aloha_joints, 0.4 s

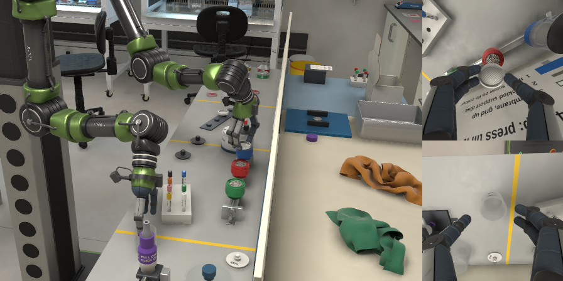R joints 15 -10 113 -37 -88 -113, 387 -375 917, 0 0 -100, -7 100 0, 73, tips 0 -46 146, 12 45 147, -12 44 147. L joints -32 29 75 -41 -99 -100, 594 -19 992, 0 0 -100, 56 83 0, 39, tips 0 28 145, 12 -28 147, -12 -29 146. Torso joints 737. Base. Camera 707 -1334 1622, -14 89 -43, 98 18 3
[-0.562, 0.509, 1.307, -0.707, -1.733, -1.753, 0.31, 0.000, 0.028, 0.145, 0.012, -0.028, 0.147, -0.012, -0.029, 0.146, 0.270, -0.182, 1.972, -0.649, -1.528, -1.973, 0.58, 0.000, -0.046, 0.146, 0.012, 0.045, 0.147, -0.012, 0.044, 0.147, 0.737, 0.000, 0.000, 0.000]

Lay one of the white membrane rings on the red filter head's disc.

[-0.559, 0.483, 1.254, -0.705, -1.672, -1.706, 0.19, 0.000, 0.022, 0.144, 0.012, -0.023, 0.146, -0.012, -0.024, 0.146, 0.270, -0.181, 1.972, -0.649, -1.528, -1.973, 0.59, 0.000, -0.046, 0.146, 0.012, 0.045, 0.147, -0.012, 0.045, 0.147, 0.737, 0.000, 0.000, 0.000]
